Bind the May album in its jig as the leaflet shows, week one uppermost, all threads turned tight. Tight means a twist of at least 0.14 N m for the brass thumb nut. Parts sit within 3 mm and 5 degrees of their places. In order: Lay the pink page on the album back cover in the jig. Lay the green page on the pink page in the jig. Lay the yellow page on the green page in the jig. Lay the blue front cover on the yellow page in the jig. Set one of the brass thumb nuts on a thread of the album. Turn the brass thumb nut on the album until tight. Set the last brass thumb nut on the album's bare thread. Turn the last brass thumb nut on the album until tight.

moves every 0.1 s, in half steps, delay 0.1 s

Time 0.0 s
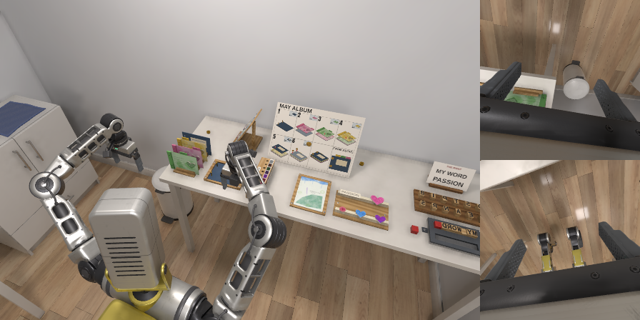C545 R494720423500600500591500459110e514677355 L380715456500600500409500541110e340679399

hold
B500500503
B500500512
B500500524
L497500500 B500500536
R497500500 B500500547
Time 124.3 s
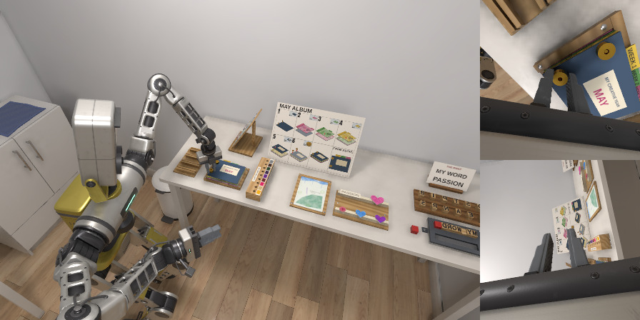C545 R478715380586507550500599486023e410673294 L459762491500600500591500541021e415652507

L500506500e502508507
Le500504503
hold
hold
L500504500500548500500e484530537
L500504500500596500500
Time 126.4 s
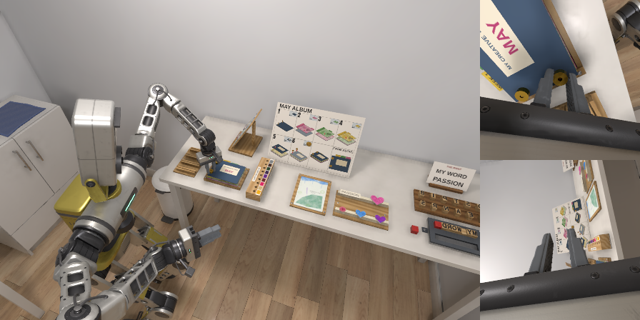C545 R478715380586507550500599486023e410673294 L458763492500600501407500465021e405676527

L500502500499618502500
L500502500499618502500
L500502500500618500500
L500502500500618500500
L500502500500618500500
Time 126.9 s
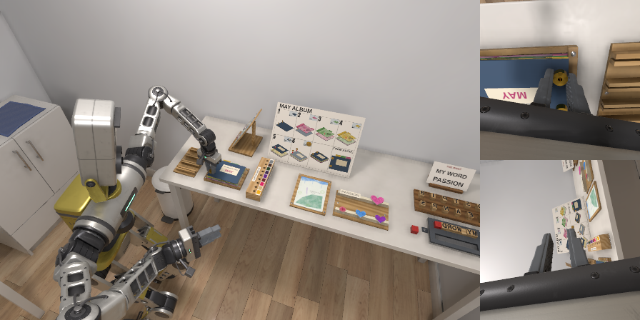C545 R478715379586507550500599486023e410673294 L459763491500600500426500567021e404679529

L500502500500618500500
L500502500500610500500
L500502500500570500500
L500502500500526500500
hold
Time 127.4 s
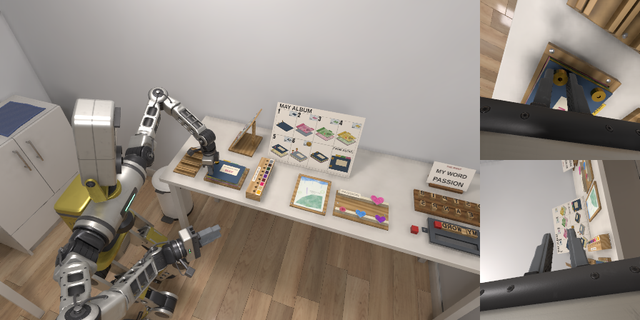C545 R478715379586507550500599486023e410673294 L459763491500600500512500599021e403682530

hold
L499502502500488500510
L499502502500470500500
L500500500500434500500
L501498498500400500500e504488495
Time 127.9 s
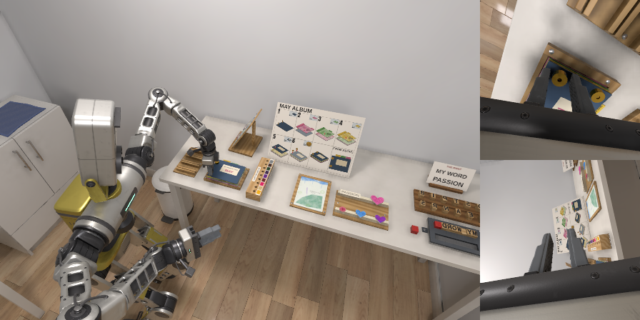C545 R478715380586507550500599486023e410673294 L459763492500600500504500600031e403682530

L500500500500386500500
L499500502500382500500
L500500500500382500500
L500500500500382500500
L500500500500382500500
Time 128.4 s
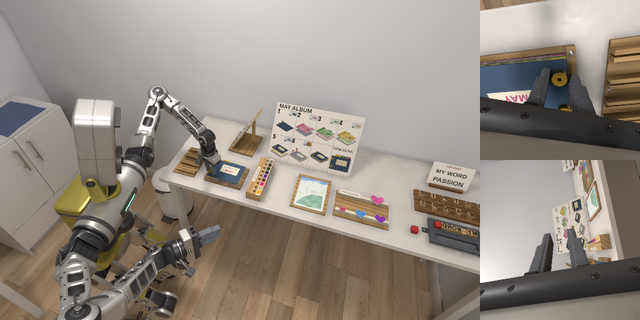C545 R478715380586507550500599486023e410673294 L458763491500600500418500557031e404679529

L500500500500382500500e504484493
L500500500500382500500
L500498500500382500500
L500498500500382500500
L500500500500382500500
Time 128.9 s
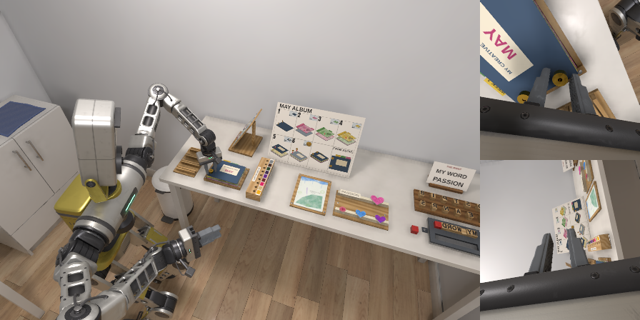C545 R478715380586507550500599486023e410673294 L459763491500600500412500453031e405675527

L500500500500382500500e506476487
L500500500500382500500
L498500499500382500500
L500500500500382500500
L500500500500382500500
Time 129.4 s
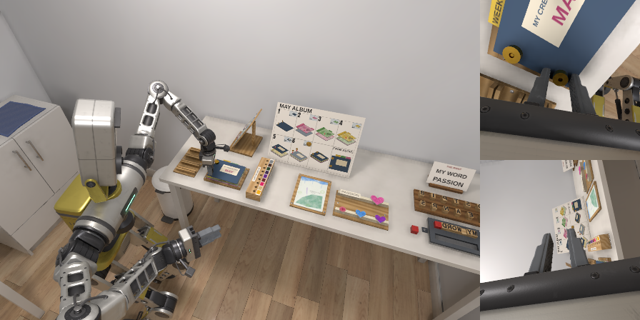C545 R478715379586507550500599486023e410673294 L458763491500600500502500400031e406670524

L501500498500382500500
L500500500500384500500
L500500500502382501500
L500500500502382501500
L500500500500382500500e517464467
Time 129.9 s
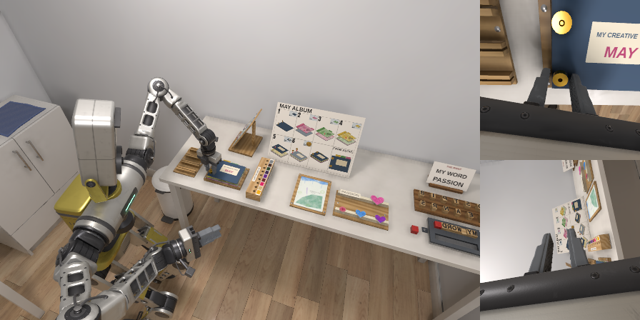C545 R478715380586507550500599486023e410673294 L458763491500600500590500456031e409663519

L500498500500382500500
L500498500500390500500
L501500498500432500500
L500502500500476500500
L500500500500496500500
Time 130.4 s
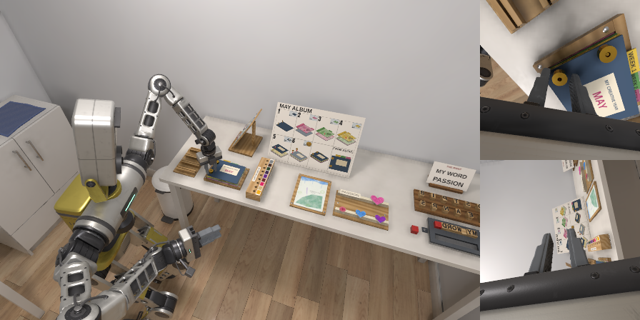C545 R478715379586507550500599486023e410673294 L459763491500600500588500547031e414655511

hold
L500500500500508500470
L500500500500550500500
L500500500500596500500
L500500500500618500500
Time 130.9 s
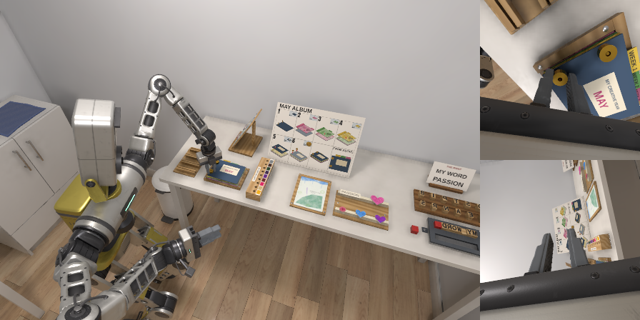C545 R478715379586507550500599486023e410673294 L459763491500600500594500535021e413656512

L500500500500620500500
L500500500500620500500
L500500500500620500500
L500500500500620500500
L500500500500620500500
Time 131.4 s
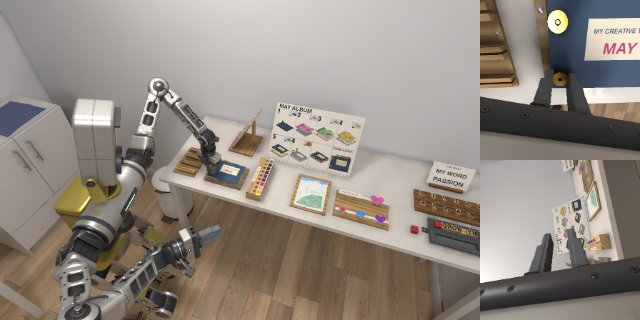C545 R478715380586507550500599486023e410673294 L458763491500600500574500432021e408665521

L500500500500622500500
L500500500500622500500
L500500500500620500500
L500500500499620502500
L500502500500620500500
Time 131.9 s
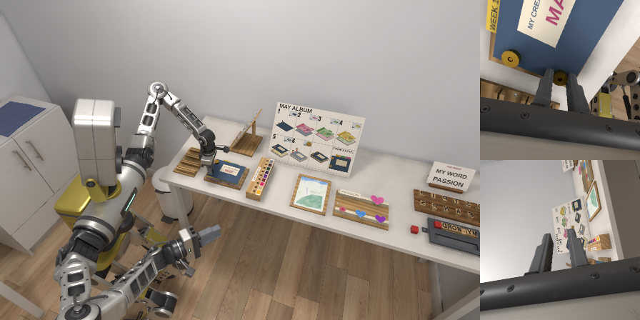C545 R478715380586507550500599486023e410673294 L458763491500600500471500404021e406672525

L500502500500620500500
L500500500500622500500
L500500500500622500500e496510505
L500502500500620500500
L500502500500620500500
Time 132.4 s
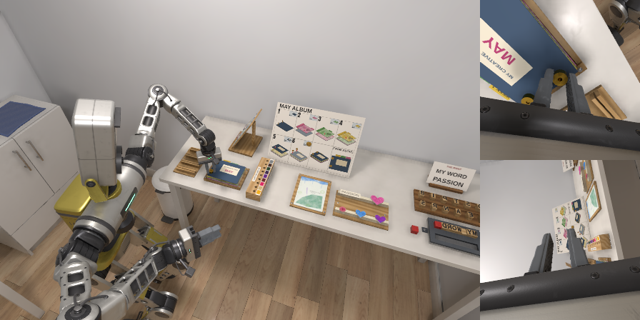C545 R478715380586507550500599486023e410673294 L458763491500600500401500484021e404677528

L500502500500620500500
L500502500500620500500
L500502500500622500500
L500502500500622500500
L500502500500620500500
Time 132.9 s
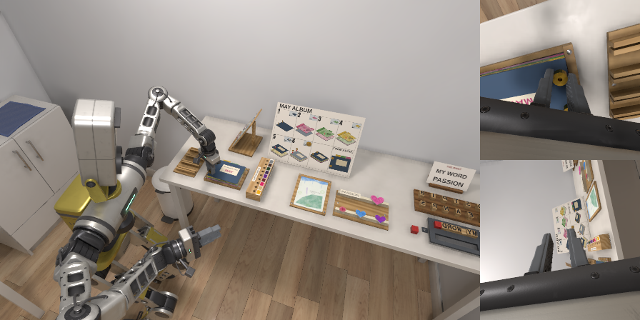C545 R478715379586507550500599486023e410673294 L459763491500600500443500582021e403680529

L500502500500612500500
L500502500500572500500
hold
L500502500500504500500
hold
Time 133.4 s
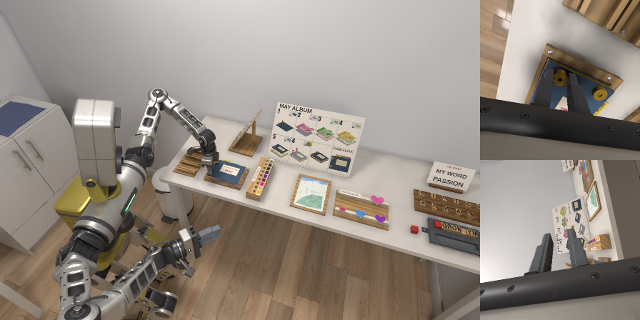C545 R478715379586507550500599486023e410673294 L459763491500600500516500599021e403682530

L500502500500498500510
L500502500500488500500
L500500500500470500500
L500498500500434500500
L500500500500400500500e504486495
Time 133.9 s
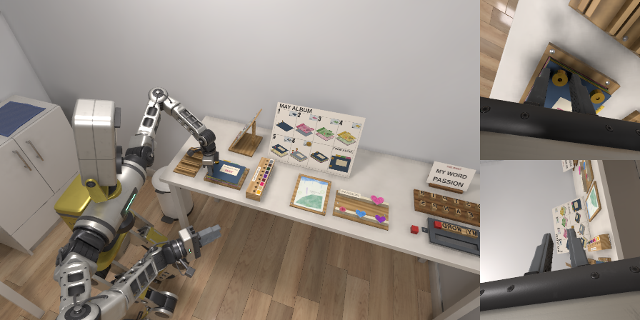C545 R478715380586507550500599486023e410673294 L459763491500600500500500600031e403682530

L500500500500386500500
L500500500500382500500
L500500500500382500500
L500500500500382500500
L500500500500382500500
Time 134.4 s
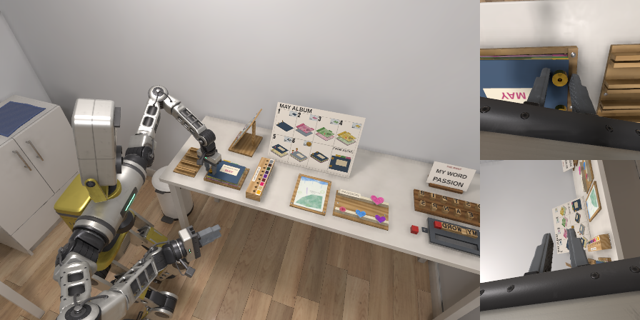C545 R478715379586507550500599486023e410673294 L458763491500600500413500549031e404679529

L500500500500382500500
L499500502500382500500e502480491
L499500502500382500500
L500500500500382500500
L501500498500382500500
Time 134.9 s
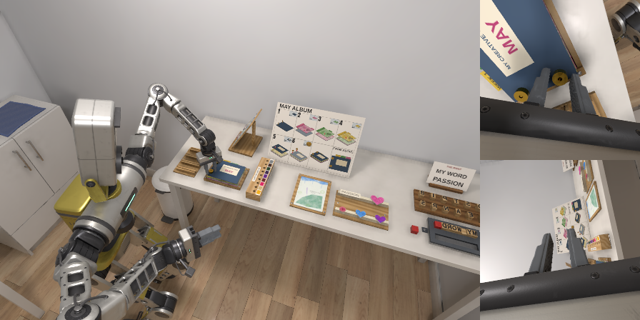C545 R478715379586507550500599486023e410673294 L458763492500600500417500444031e405676527

L500500500500380500500
L500500500500380500500
L500500500500382500500e507474485
L498500499500382500500
L500500500500382500500
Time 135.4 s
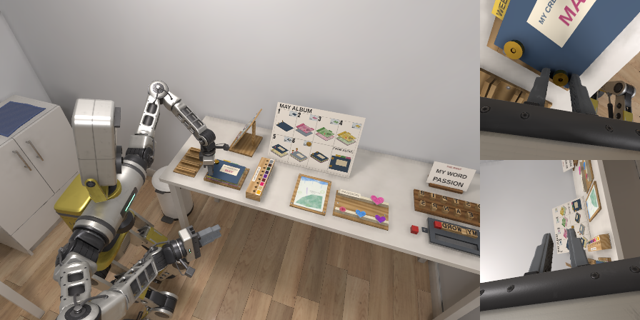C545 R478715380586507550500599486023e410673294 L458763492500600500512500401031e406671525

L501500498500382500500
L500500500500382500500
L500500500500382500500
L500500500500382500500
L500500500500382500500
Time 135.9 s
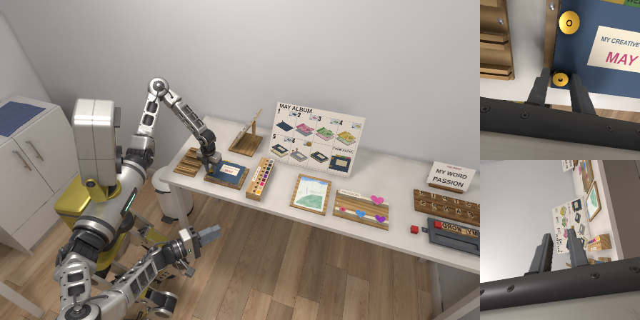C545 R478715379586507550500599486023e410673294 L458763491500600500594500466031e409664520

L500500500500382500500e519464466
L500500500500390500500
L501500498500430500500
L500500500
hold
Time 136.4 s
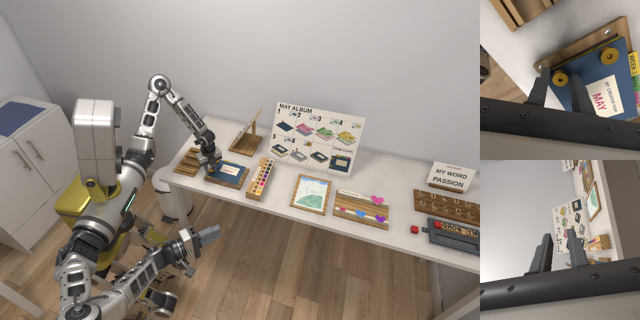C545 R478715379586507550500599486023e410673294 L458763491500600500587500549031e413656512

L500500500500500500500
hold
hold
L500500500500550500469
L500500500500600500500
L500500500500620500500
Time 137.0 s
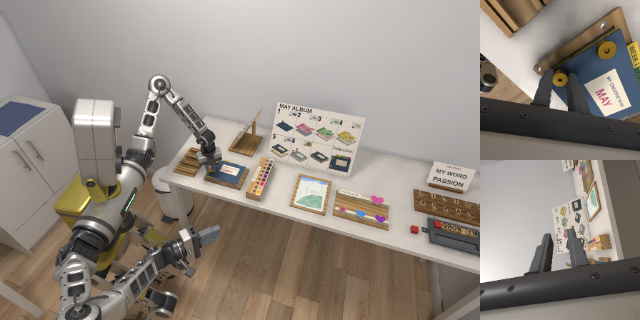C545 R478715379586507550500599486023e410673294 L458763491500600500597500526021e412657514

L500500500500620500500
L500500500500620500500
L500500500500620500500
L500500500500622500500
L500500500500622500500
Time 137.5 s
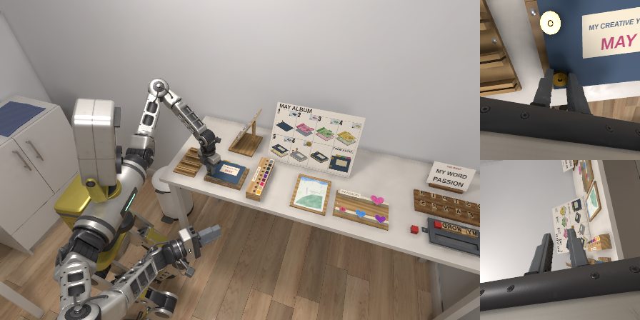C545 R478715380586507550500599486023e410673294 L458763491500600500566500425021e408666522

L499500502500620500500
L499500502500620500500
L500500500500620500500
L500500500500620500500
L500500500500622500500
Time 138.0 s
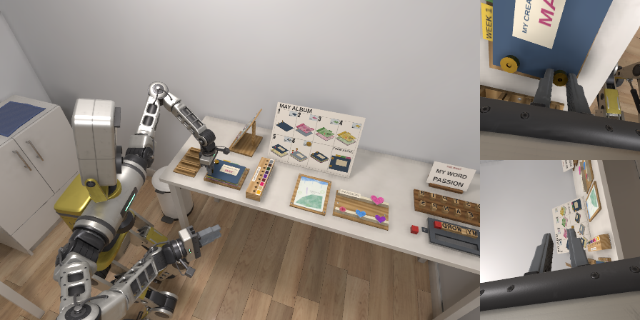C545 R478715379586507550500599486023e410673294 L458763491500600500461500408021e405673526

L500500500500622500500
L500500500500620500500
L500500500500620500500e497508503
L500500500500620500500
L500500500500620500500
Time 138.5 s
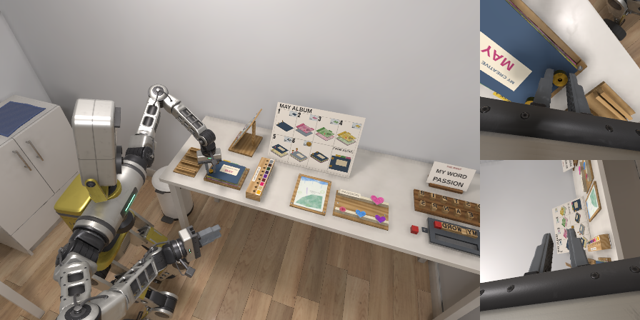C545 R478715379586507550500599486023e410673294 L458763491500600500400500495021e404677528

L500500500500622500500
L500500500500622500500
L500500500500620500500
L500500500500620500500
L500500500500622500500
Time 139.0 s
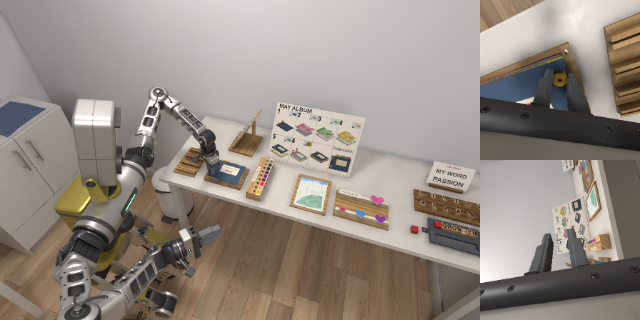C545 R478715380586507550500599486023e410673294 L458763491500600500452500588021e404681529

L500500500500614500500
L500500500500570500500
L500500500500526500500
hold
hold
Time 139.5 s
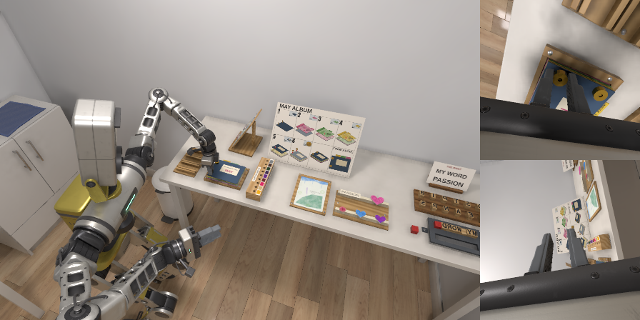C545 R478715379586507550500599486023e410673294 L458763491500600500516500599021e403683530

L500500500500488500510
L500500500500470500500
L500500500500434500500
L500500500500400500500
L500500500500386500500e501482496
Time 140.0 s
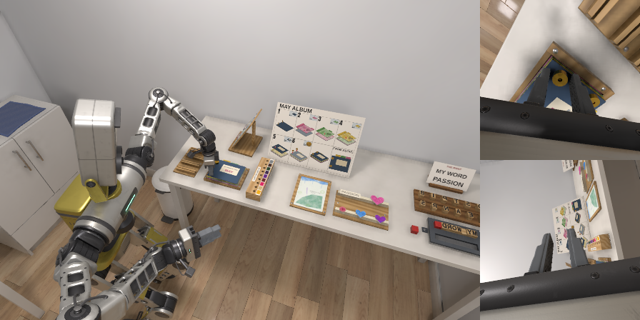C545 R478715379586507550500599486023e410673294 L458763491500600500481500598031e403682530

L500500500500382500500
L502500501500382500500
L502500501500382500500
L500500500500382500500
L498500499500382500500
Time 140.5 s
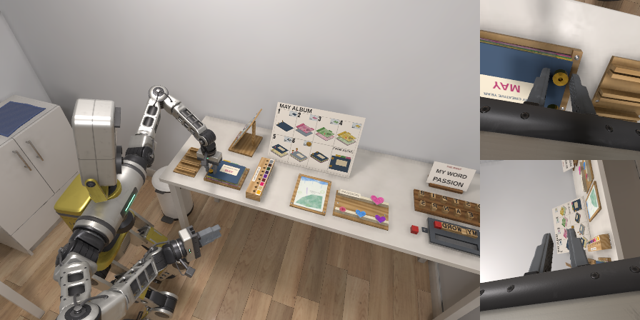C545 R478715380586507550500599486023e410673294 L459763492500600500404500528031e404679529

L498500499500382500500
L499500502500382500500
L500500500500382500500
L500500500501382498500
L500500500501382498500e505476488
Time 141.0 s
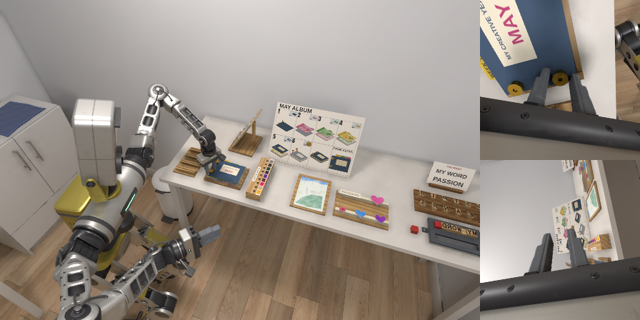C545 R478715380586507550500599486023e410673294 L458763492500600500431500428031e405676527

L500500500500380500500
L500500500500380500500
L500500500500382500500
L498500499500382500500
L500500500500382500500e510474482
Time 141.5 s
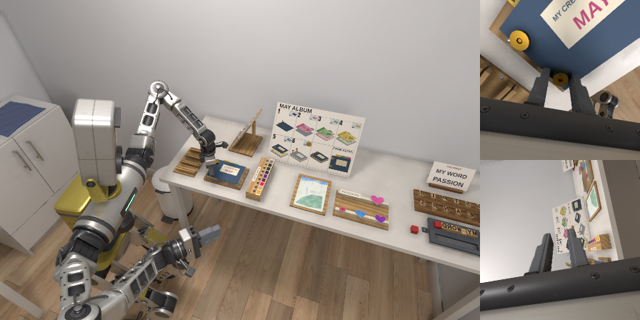C545 R478715380586507550500599486023e410673294 L458763491500600500533500406031e406671524

L501500498500382500500
L501500498500382500500
L500500500500382500500
L500500500500382500500
L500500500500382500500
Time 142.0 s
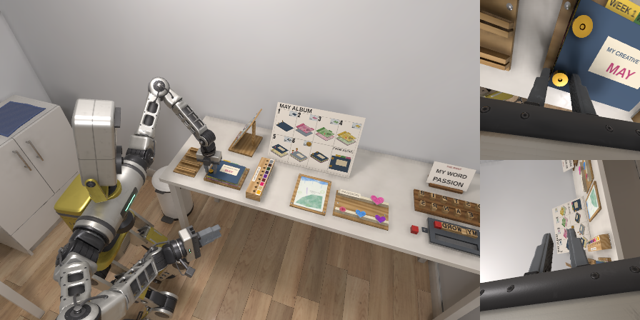C545 R478715380586507550500599486023e410673294 L458763491500600500599500487031e409664519

L500500500500390500500
L500498500500430500500
L500500500500474500500
hold
L500500500
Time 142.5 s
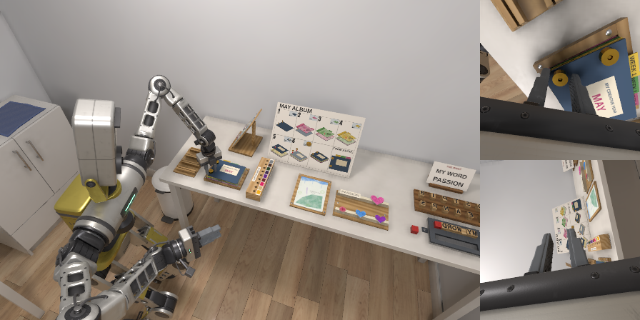C545 R478715379586507550500599486023e410673294 L458763491500600500587500549031e412658514

L500500500500510500469
L500500500500550500500
L500500500500594500500
L500500500500616500500
L500500500500620500500
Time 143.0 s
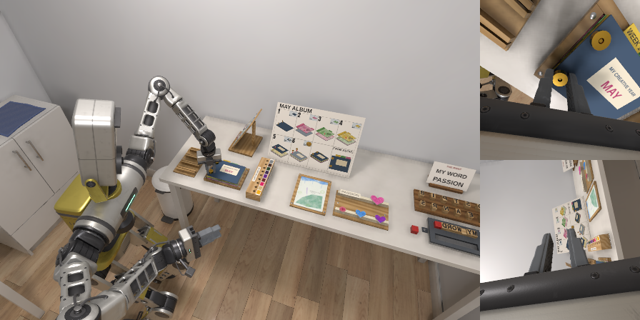C545 R478715380586507550500599486023e410673294 L458763491500600500600500504021e410661517

L500500500500622500500
L500500500500622500500
L500500500500620500500
L500500500500620500500
L500500500500620500500e494518510
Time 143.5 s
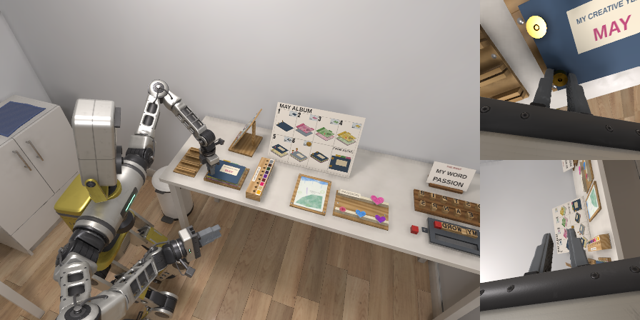C545 R478715380586507550500599486023e410673294 L458763491500600500547500412021e407669523

L499500502500620500500
L499500502500620500500
L500500500500622500500
L500500500500622500500
L500500500500620500500
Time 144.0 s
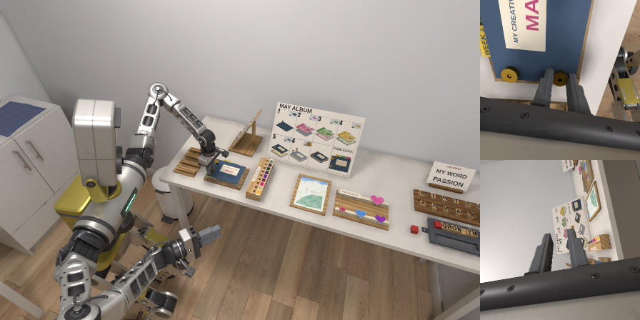C545 R478715380586507550500599486023e410673294 L458764491500600500441500419021e405675526

L500500500500620500500
L500500500500622500500
L500500500500622500500e499506504
L500500500500620500500
L500500500500620500500
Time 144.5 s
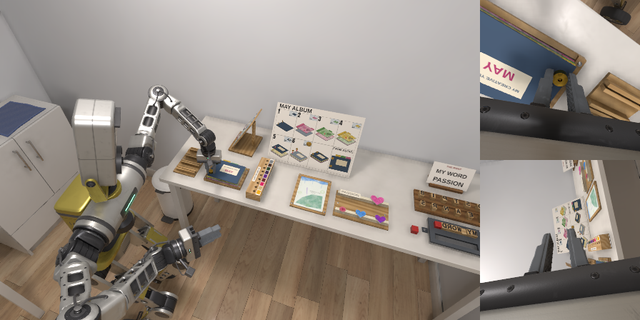C545 R478715380586507550500599486023e410673294 L458764491500600500402500518021e404678528

L500500500500620500500
L500500500500620500500
L500500500500622500500
L500500500500622500500
L500500500500612500500
